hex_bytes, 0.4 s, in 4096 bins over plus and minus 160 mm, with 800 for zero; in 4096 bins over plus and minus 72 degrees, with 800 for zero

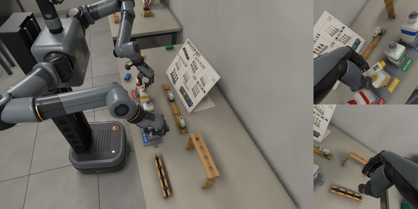R -11 635 402, 0 100 0, 100 0 7, 28, tips 16 24 123, 26 69 124, 6 69 124, -13 40 66. L -72 754 793, -24 97 4, -96 -24 10, 13, tips 17 -30 123, 25 -60 125, 6 -60 124, -13 -40 62. Base. Camera 1720, 0 76 65, 100 0 0

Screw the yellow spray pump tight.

800800800800800800B5080080080080080080080080080080080080081381480A8026CECA8FFF8008008008008008008008008007FF7F97D4800800800
